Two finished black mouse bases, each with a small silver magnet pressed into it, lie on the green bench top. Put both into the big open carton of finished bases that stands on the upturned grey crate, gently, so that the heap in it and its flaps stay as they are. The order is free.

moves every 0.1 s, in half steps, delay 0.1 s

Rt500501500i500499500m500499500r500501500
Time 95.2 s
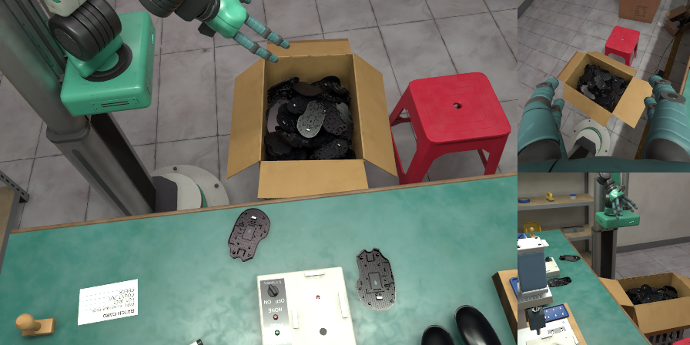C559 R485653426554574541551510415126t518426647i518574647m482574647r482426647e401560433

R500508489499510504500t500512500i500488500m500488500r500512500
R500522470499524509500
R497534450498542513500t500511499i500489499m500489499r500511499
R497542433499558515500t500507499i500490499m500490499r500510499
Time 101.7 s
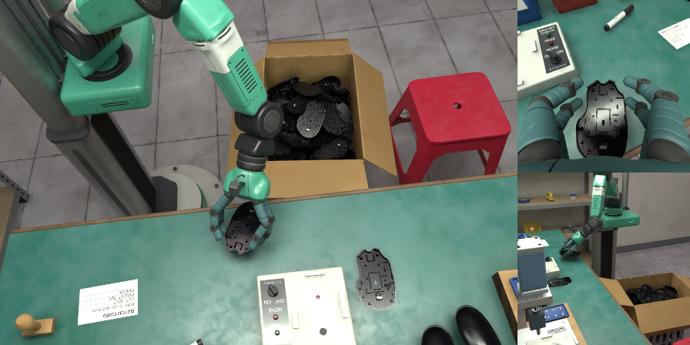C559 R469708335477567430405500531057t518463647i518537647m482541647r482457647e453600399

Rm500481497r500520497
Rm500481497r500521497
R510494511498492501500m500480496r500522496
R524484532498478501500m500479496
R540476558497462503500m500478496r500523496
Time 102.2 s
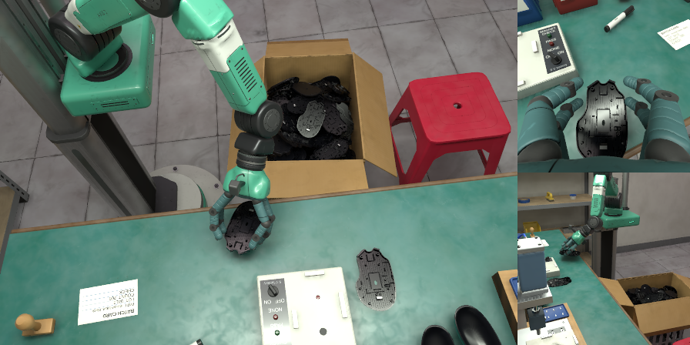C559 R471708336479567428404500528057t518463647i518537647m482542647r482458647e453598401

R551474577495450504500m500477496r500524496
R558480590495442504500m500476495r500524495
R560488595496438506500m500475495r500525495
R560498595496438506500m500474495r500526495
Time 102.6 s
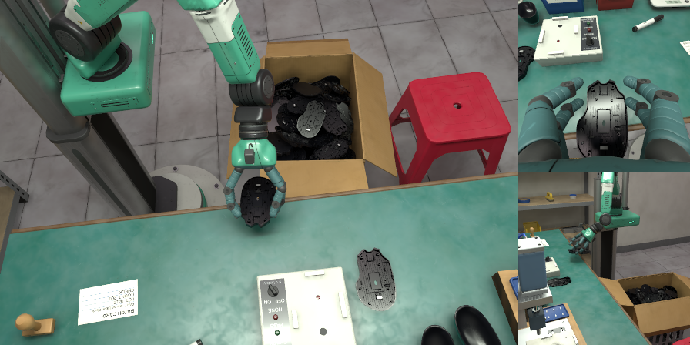C559 R482703352505564423400497491057t518463647i518537647m482542647r482459647e454592413

R561508597496438506500m500473495r500526495
R558520596497440503500r500527494
R557526594499444503500m500472494r500528494
R557532592501446502500m500471494
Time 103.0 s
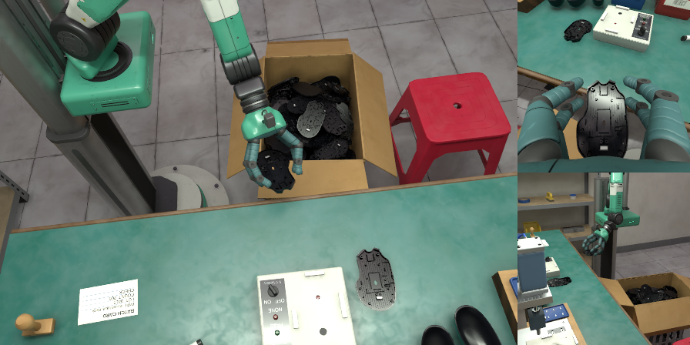C559 R495705372535562430413493450057t518463647i518537647m482542647r482459647e458593422

R555538593501448502500m500470494r500529494
R550544592503452503500m500469493r500530493
R550546592505454502500
R548550591504456501500m500468493r500531493
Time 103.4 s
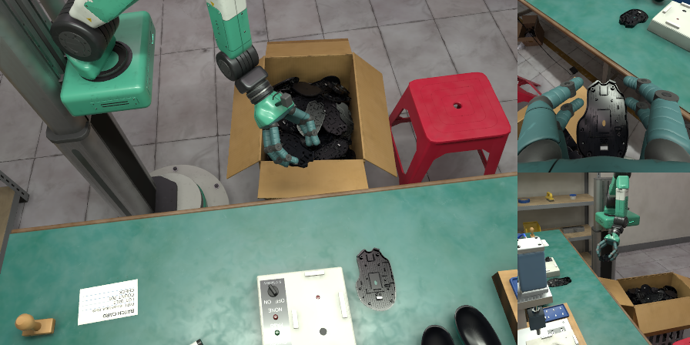C559 R507713392556564447436492423057t518463647i518537647m482542647r482459647e464599428

R545554590504458501500m500467492r500532492
R543558589504460501500m500466492
R540560588504460501500r500533492
R538566586504462501500m500465491
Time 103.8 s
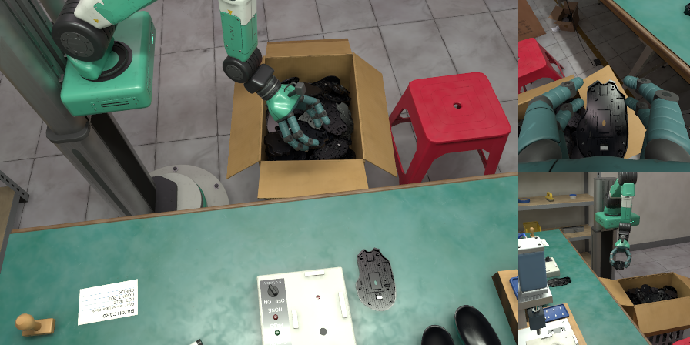C559 R516724412568565467462494408057t518463647i518537647m482542647r482459647e472609433

R534568583504464501500m500464491r500534492
R533572584504466501500m500463490r500535491
R531574580504466501500
R530580576504468501500m500462490r500536491
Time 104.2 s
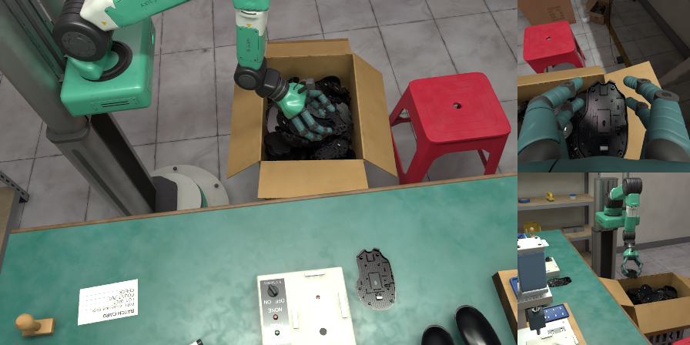C559 R524739430574566487486497401057t518463647i518537647m482542647r482459647e479624439

R528584573504470501500m500461489r500537490
R527590569504472501500m500460489
R528594564504474501500t500498500i500503500m500462490r500536491
R527594556503478501500t500486500i500515500m500473495r500525496
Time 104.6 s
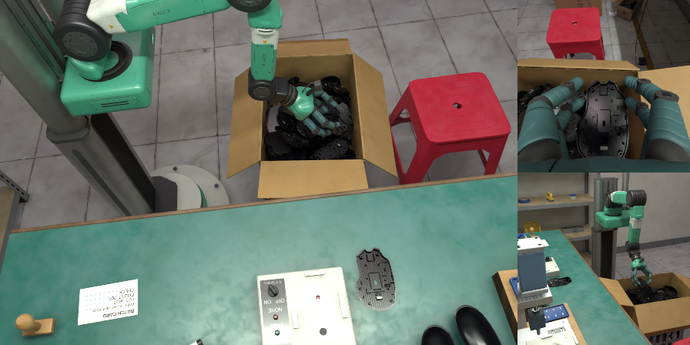C559 R530757445574567505507499400057t518463647i518537647m482541647r482459647e484642443

R528594549500482500500t500483500i500517500m500477497r500520498
R527588539500486500500m500479498r500517499
R523576528500488500500m500482499r500515499
R519560518500492500500m500485499r500514499
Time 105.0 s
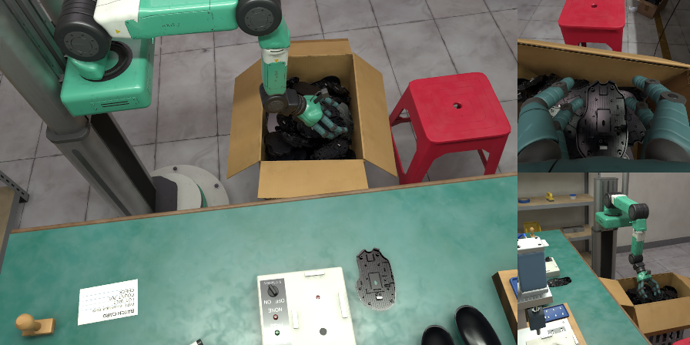C559 R535776455573567514519500402089t518447647i518552647m482541647r482457647e485660447

R514546514500496500500m500487499r500512499
R509528507500498500500m500490499r500510499
R503516503m500492500r500508500
R502508499m500495500r500506500
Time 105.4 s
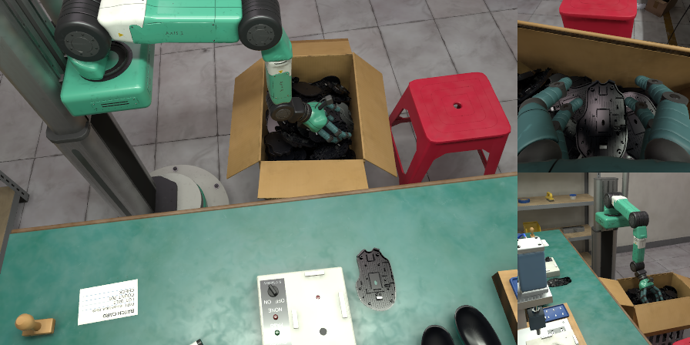C559 R538784458572567516522499402091t518446647i518554647m482541647r482457647e484667447

Rm500497500r500504500
R500504500m500499500r500502500
Rm500501500r500499500
Rm500503500r500497500
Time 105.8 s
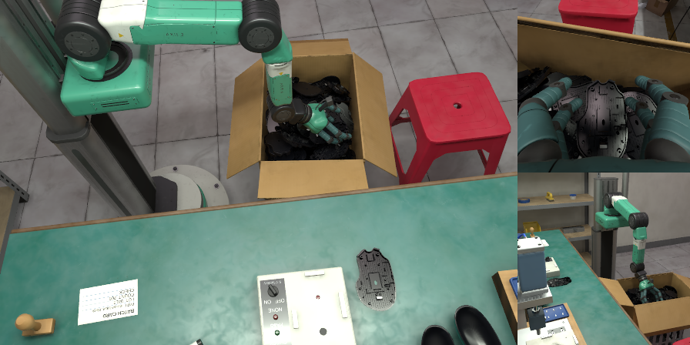C559 R538785458572567516522500402091t518446647i518554647m482543648r482457647e484668447

Rm500505500r500496500
Rm500507499r500493499
Rm500508499r500492499
Rm500507499
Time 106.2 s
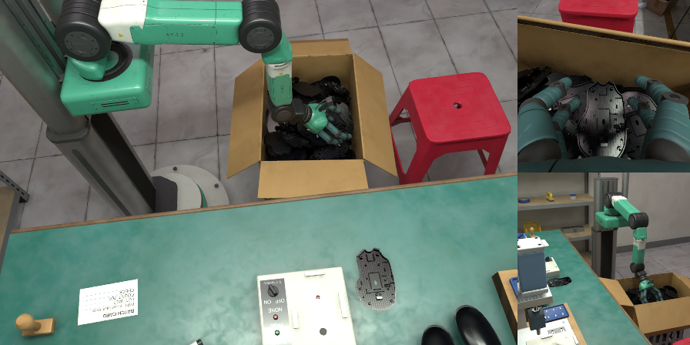C559 R538785458572567516522500402091t518446647i518554647m482547648r482453647e484668447

Rr500496500
Rt500502500i500498500m500500499r500501500
R499486496m500499500
R497466492500502500500t500502500r500502500
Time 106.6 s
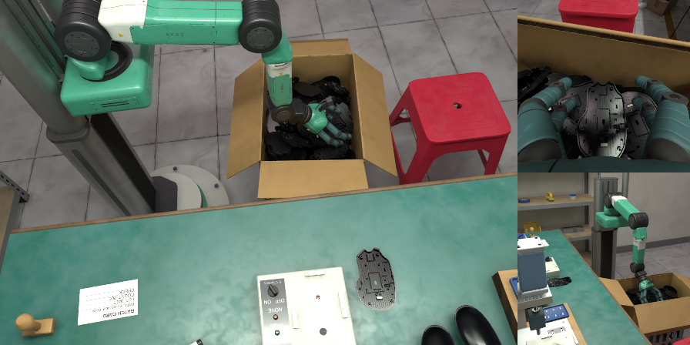C559 R538785458572567516522500402090t518447647i518553647m482552646r482447647e484667447

R497438486500504500500
R499416479500508500500
R500404470497510499500
R503400461497512499500
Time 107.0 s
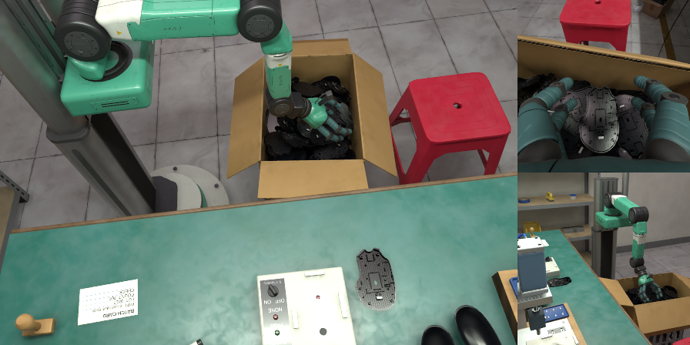C559 R538771454573567513518499402088t518448647i518552647m482552647r482448647e485651446

R506398453497514499500
R511400447497516497500
R512404445494518496500
R514410440494518496500
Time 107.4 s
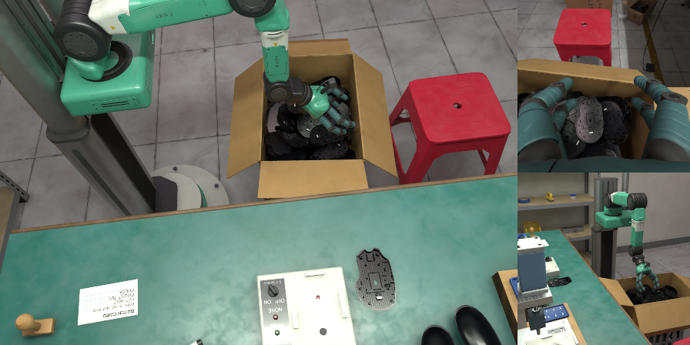C559 R539753446575566506510497401088t518448647i518552647m482552647r482448647e483636442

R515412435494520496500
R517416430494522494500
R518420427494524494500
R520422425494524494500
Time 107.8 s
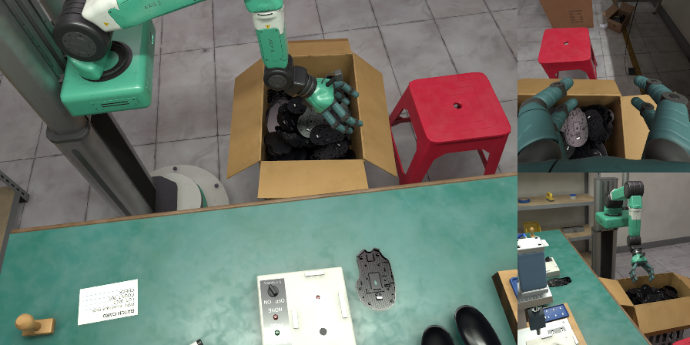C559 R542732430577563490493493400088t518448647i518552647m482552647r482448647e476618437

R518424421493526492500
R518428419493526492500
R517432417493528492500
R517434413493530492500
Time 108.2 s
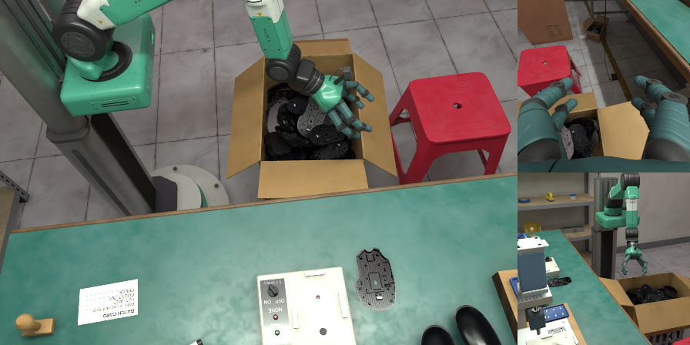C559 R546717413577558473475489404088t518448647i518552647m482552647r482448647e471609432

R517434411492530490500
R512438410493530492500
R510440409493532492500
R508444406495534491500
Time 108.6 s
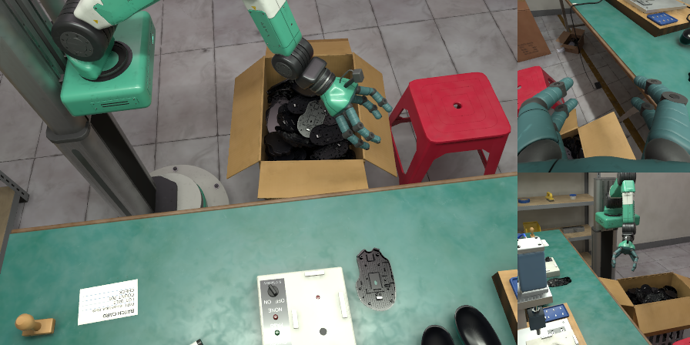C559 R549703394572552455454487412088t518448647i518552647m482552647r482448647e468604428

R506448404495536491500
R501452402495538493500
R497456403497538492500
R492460403498538494500
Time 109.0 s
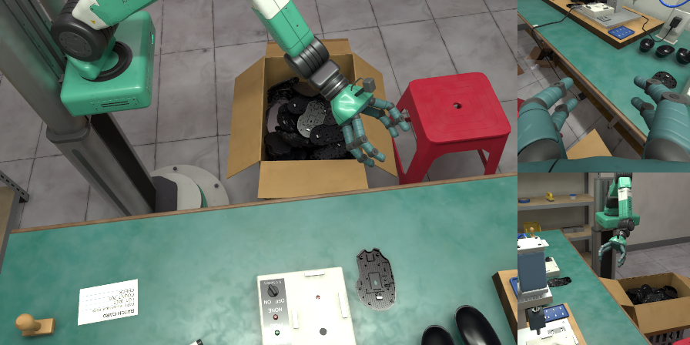C559 R550692373561546436433487427088t518448647i518552647m482552647r482448647e466603423

R489468406501538496500
R487476411502540495500
R485484412505540496500
R484494414508540497500
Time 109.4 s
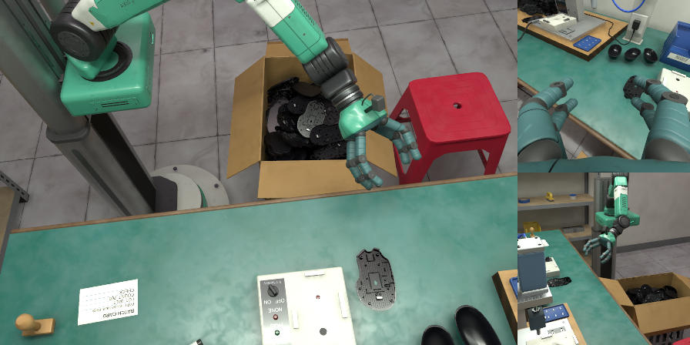C559 R547686354543545422415491448088t518448647i518552647m482552647r482448647e467607418

R485504418510538498500
R485514423514536497500
R485526424516536496500
R487540424518534498500
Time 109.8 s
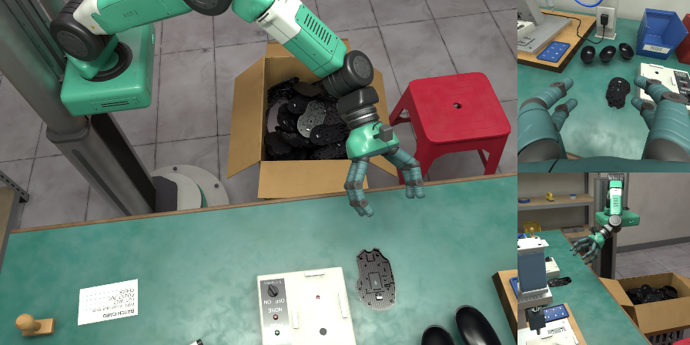C559 R543688337522552417404496472088t518448647i518552647m482552647r482448647e470617410

R491554429518530498500
R491560433516526496500
R489554447510520498500
R489544459506514500500
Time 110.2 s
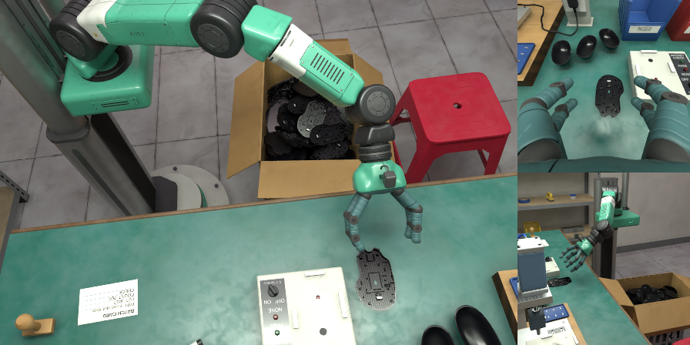C559 R540699323506561421400499492088t518448647i518552647m482552647r482448647e473636401

R494530477502508499500
R498518490
R501510497
hold
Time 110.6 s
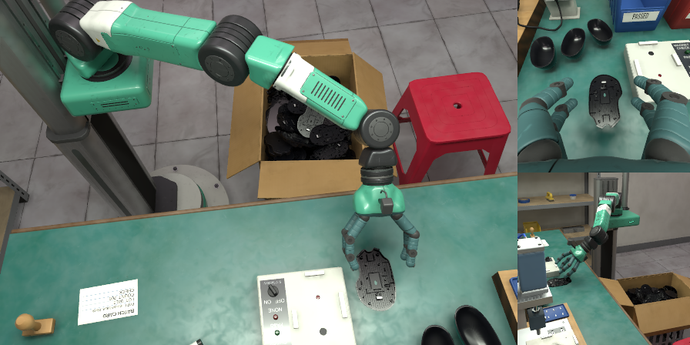C559 R539705318502563422400500497088t518448647i518552647m482552647r482448647e473643399

hold
hold
R498508501500494500500
R495520504500490500500
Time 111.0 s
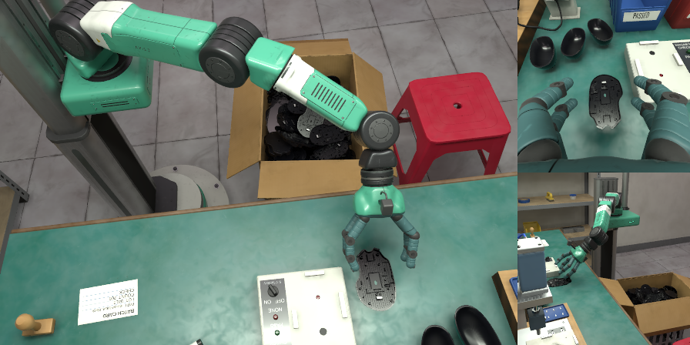C559 R539705318502563422400500497088t518448647i518552647m482552647r482448647e473642399

R495532504502492499500
R499542503
R500546500500498500500t500504500i500493500m500492500r500507500
R500540500i500495500m500495500r500505500
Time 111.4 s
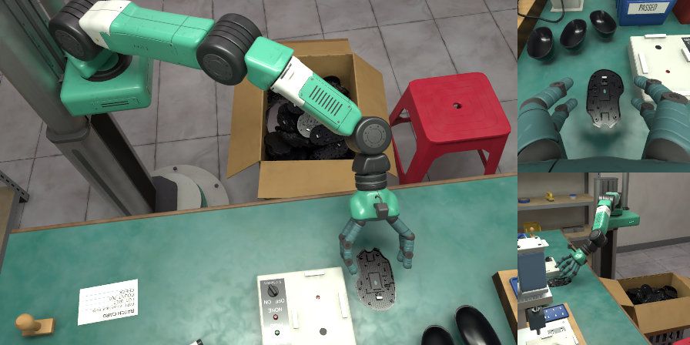C559 R539712319506563423400500492087t518448647i518552647m482552647r482449647e473643399

R500526500t500510500i500488500m500488500r500512500
R500514500t500509500i500489500m500490500r500510500
R500506500t500508500i500495500m500495500r500505500
Rt500505500i500495500m500501500r500499500
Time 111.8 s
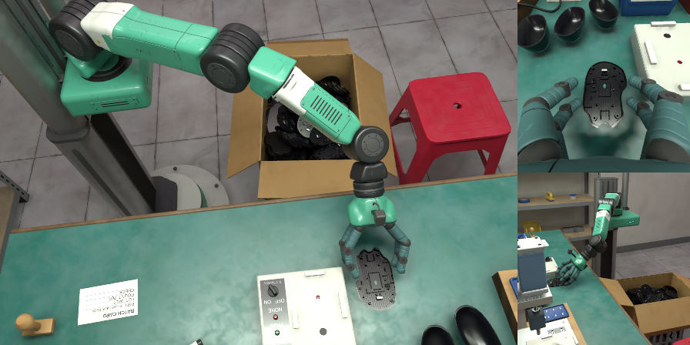C559 R539717319506563422400500492065t518458647i518540647m482543647r482457647e474646399

Rt500498500i500493500m500492500r500508500
Rt500503499i500485498m500483498r500517498
R500504500t500509498i500478495m500474495r500526495
R500502500t500513498i500479494m500471494r500529494
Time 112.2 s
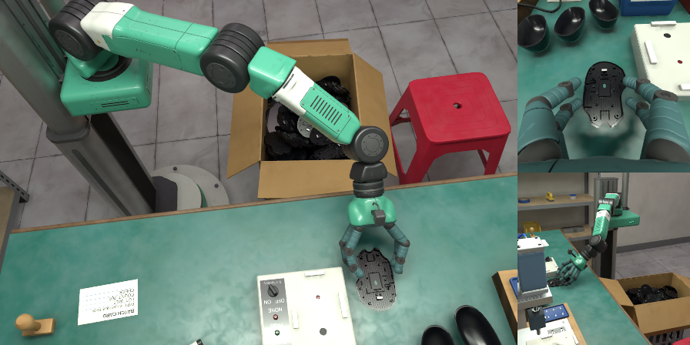C559 R539717319506563422400500492057t518460647i518533646m482542647r482458647e474646399

R500494500t500508499i500487497m500473495r500527495
R500478500t500495501i500518504m500495500r500505500
R500444500t500492502m500494500r500506500
R500418500m500493500r500507500
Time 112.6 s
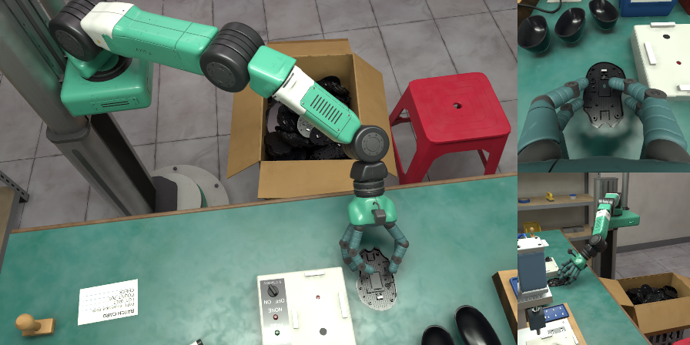C559 R539714319506563423400500492040t518468646i518523645m482542647r482458647e473642399

R500438500m500491500r500508500
R500476500m500490500r500509500
R500500500m500489500r500510500
Rm500489499r500512499
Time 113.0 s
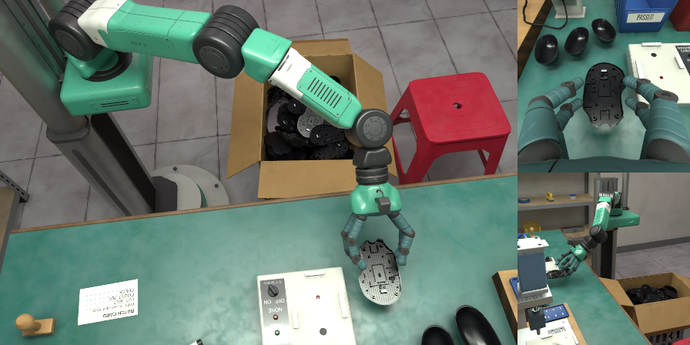C559 R539704319506563423400500492057t518463647i518536647m482542647r482458647e472637399

Rm500488499
Rm500487499r500514499
R500498500m500486498r500514498
R503482503491492499500m500485498r500515498
R507462512483480500500r500516498
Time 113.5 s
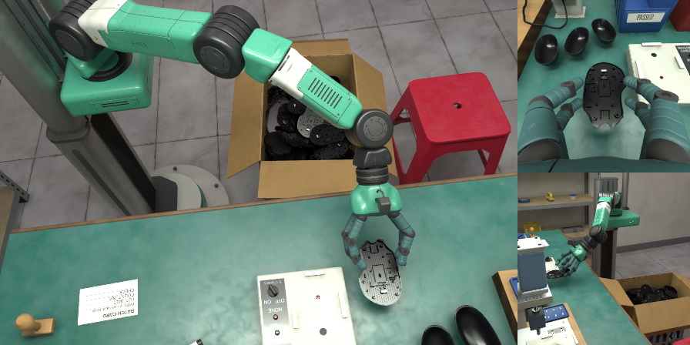C559 R539704319507562422400500491057t518463647i518537647m482542647r482458647e472635400

R508452533479466501500m500484497r500517498
R506452553480456503500m500483497
R502466576483446506500m500482497r500518497
R495484593487442511500m500481497r500519497
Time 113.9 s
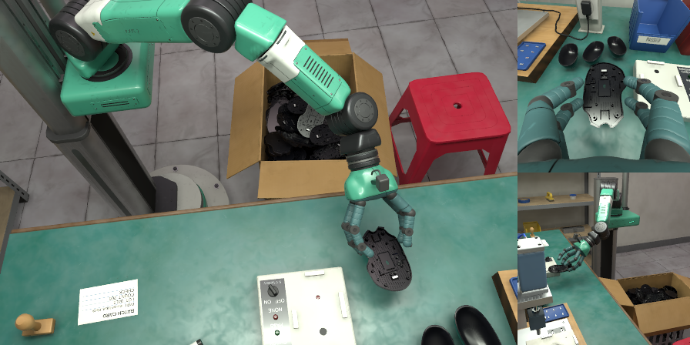C559 R541694326527551418406496466057t518463647i518537647m482541647r482458647e467616405

R488504607492440513500r500520497
R484518610497442514500m500480497r500521497
R482528609499444515500m500479496r500521496
R482534609499446515500m500478496r500522496
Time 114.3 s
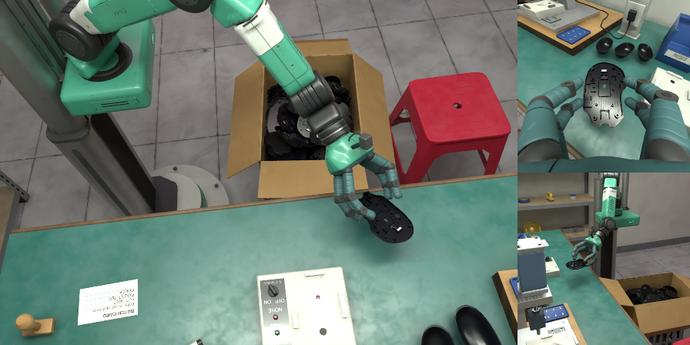C559 R539695349554551433429486431057t518463647i518537647m482541647r482459647e462603410

R485538605498450513500m500477496r500523496
R489542604500450511500r500524496
R490546601503452508500m500476495r500524495
R492548601505454507500m500475495r500525495
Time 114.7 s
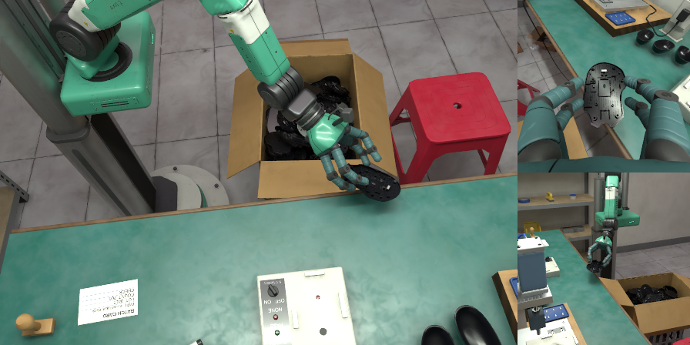C559 R536703371570556455459480411057t518463647i518537647m482541647r482459647e461601413

R492550601505454507500m500474495r500526495
R491550599506456504500
R490552597508458504500m500473494r500527494
R489556598508460504500m500472494r500528494
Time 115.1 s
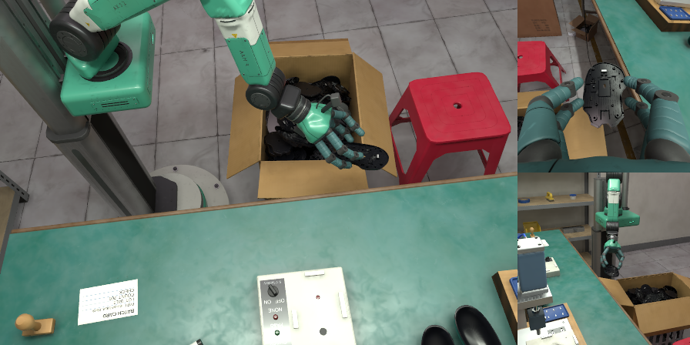C559 R534713393578560481489482402057t518463647i518537647m482541647r482459647e464605414

R487560594508462504500
R485562593510464505500m500471494r500529494
R481564590510464505500m500470493r500530493
R481566590510466503500m500469493
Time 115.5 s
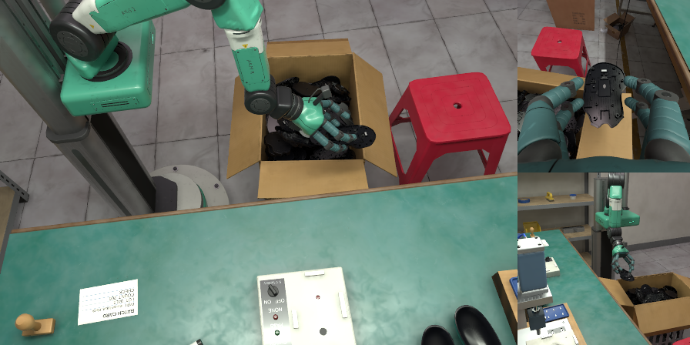C559 R531726414577563505516489402057t518463647i518537647m482541647r482459647e470613415

R484570585510468503500r500531493
R483576583508468504500m500468493
R486582578508470504500m500467492r500532492
R488586572507472502500r500533492
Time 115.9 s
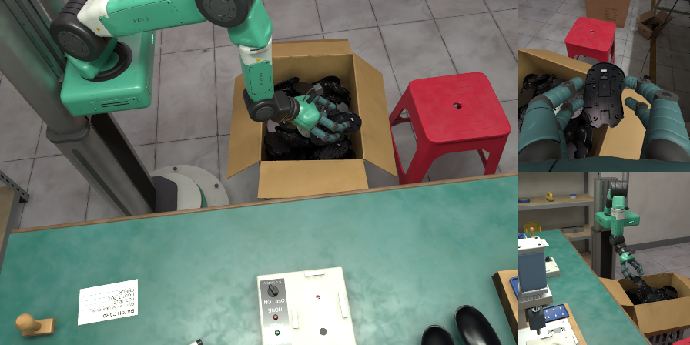C559 R527741432572564526538495408057t518463647i518537647m482541647r482459647e477628418

R492592567507476502500m500466492
R495596562504478501500t500496500i500504500m500468493r500531493
R500596553504482501500t500485500i500516500m500480497r500519497
R502596548503484501500t500483500i500517500m500484498r500515498
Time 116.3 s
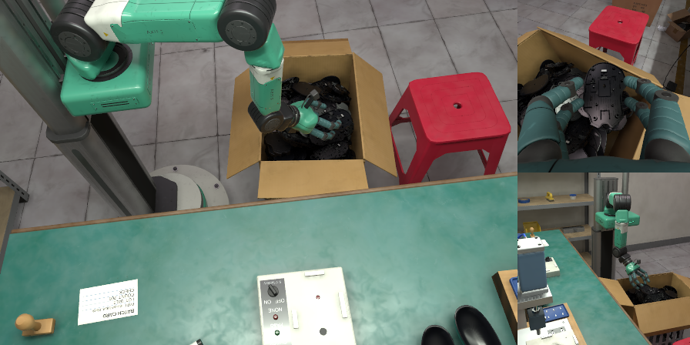C559 R526760446566563541554499416061t518461647i518538647m482541647r482459647e482648422

R507588538502488499500m500486499r500513499
R510578528500490500500m500489499r500511499
R511560519500494500500m500491500r500509500
R509542514500496500500m500493500r500506500
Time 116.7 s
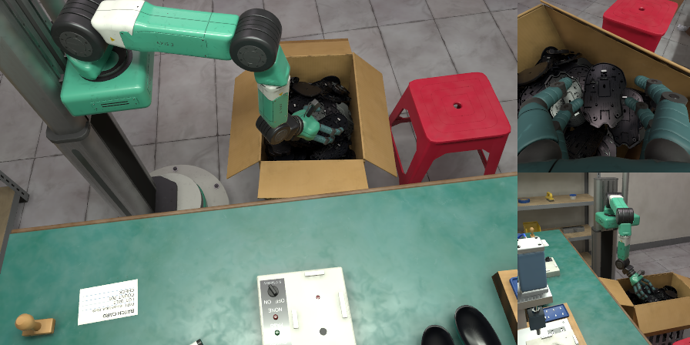C559 R527776453562563547560500420091t518446647i518553647m482542647r482458647e483661425

R505526507m500496501r500504501
R503514501m500498500r500502501
R500508500m500501500r500500501
R500506500m500502500r500498500
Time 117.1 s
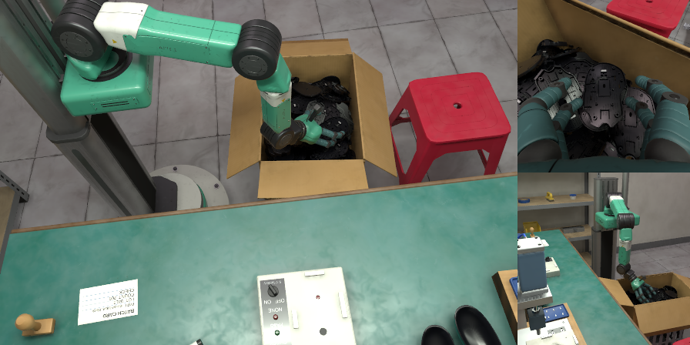C559 R528783455561563548561500421092t518446647i518554647m482542648r482457648e483668426

R500504500m500504500r500496500
R500502500m500506500r500494499
Rm500509499r500492499
Rm500508499r500493499
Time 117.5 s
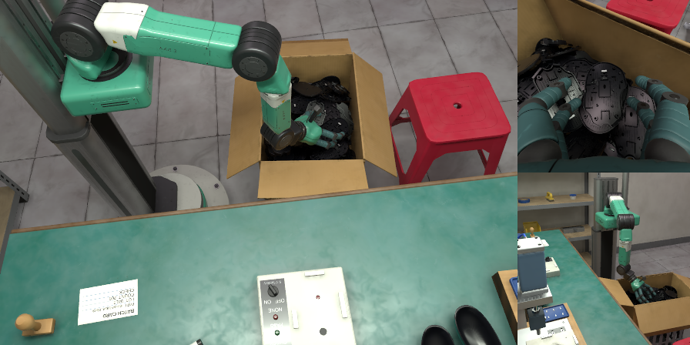C559 R528784455561563548561500421092t518446647i518554647m482547648r482453648e483669426

Rr500495499
hold
Rr500498500
R500494500
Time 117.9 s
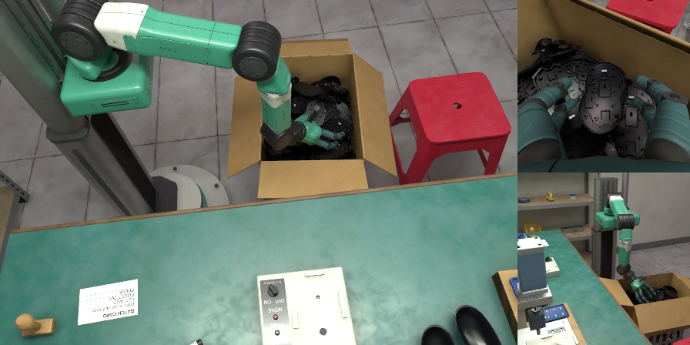C559 R528784455561563548561500421092t518446647i518554647m482554647r482447647e483669426

R499474498
R497450497t500493500i500508500m500508500r500492500
R492424496t500487500i500514500m500514500r500487500
R487406494
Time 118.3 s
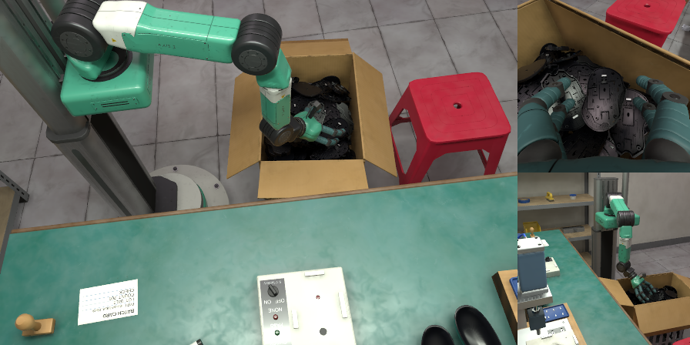C559 R527774455561563548561500421105t518439647i518561647m482560647r482439647e483660426

R480394492
R475394490
R471400489
R469410490
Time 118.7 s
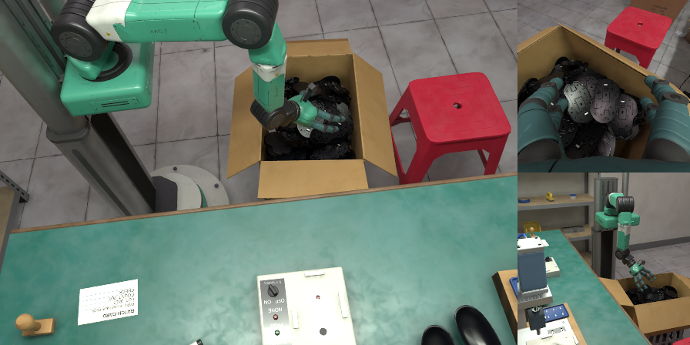C559 R522753453562563547561500421119t518433647i518568647m482567647r482433647e481638423

R470426494
R475446496
R487474498
hold
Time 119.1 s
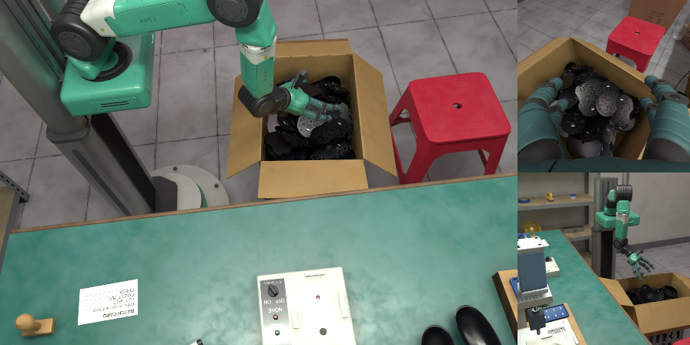C559 R517741452561563547561500421119t518433647i518568647m482567647r482433647e477626422

hold
hold
hold
hold
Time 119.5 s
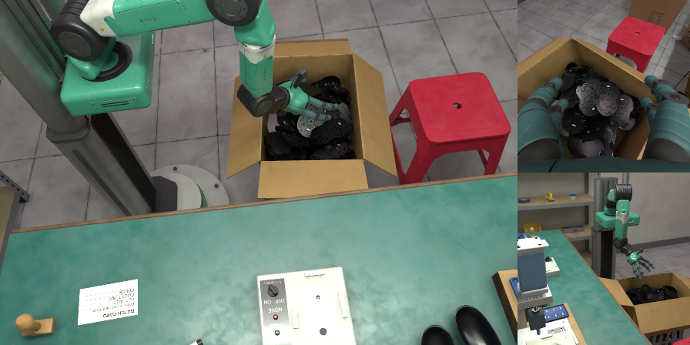C559 R517741452561563548561500421119t518433647i518568647m482567647r482433647e477626422

hold
hold
hold
hold
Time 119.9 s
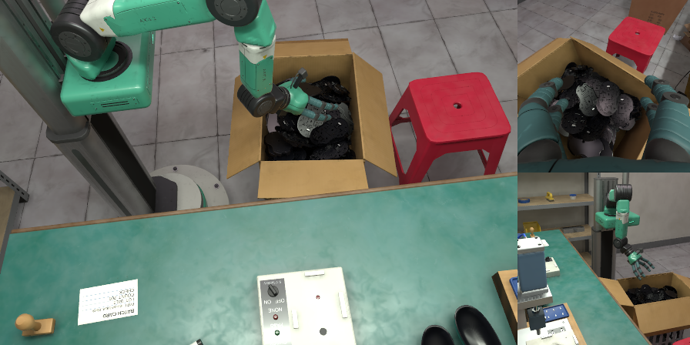C559 R517741452561563548561500421119t518433647i518568647m482567647r482433647e477626422

done
